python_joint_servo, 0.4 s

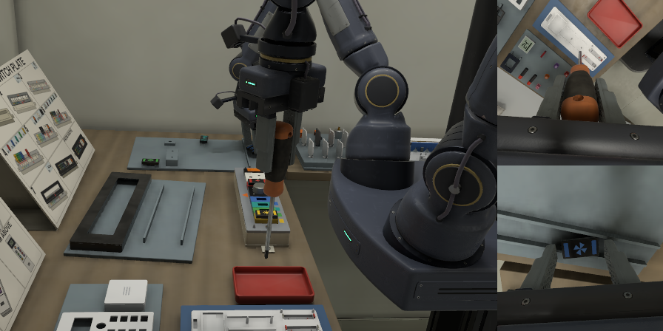R joints 17 28 -28 112 -21 36 138, 298 -457 34, -17 -8 -98, 33 -94 2, 54. L joints -41 1 -35 106 -20 76 -41, 364 251 281, 0 0 -100, -79 -61 1, 33. Torso joints 508. Base. Camera 481 869 529, -12 -91 -38, -99 10 7
right.servo_j([0.297, 0.482, -0.487, 1.955, -0.365, 0.632, 2.401])
right.gripper.move(0.054)
left.servo_j([-0.719, 0.021, -0.610, 1.845, -0.341, 1.335, -0.717])
left.gripper.move(0.033)
torso.move(0.508)
base.move(0.000, 0.000, 0.000)

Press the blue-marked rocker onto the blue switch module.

right.servo_j([0.305, 0.490, -0.485, 1.955, -0.362, 0.622, 2.395])
right.gripper.move(0.014)
left.servo_j([-0.718, 0.021, -0.610, 1.844, -0.340, 1.335, -0.717])
left.gripper.move(0.000)
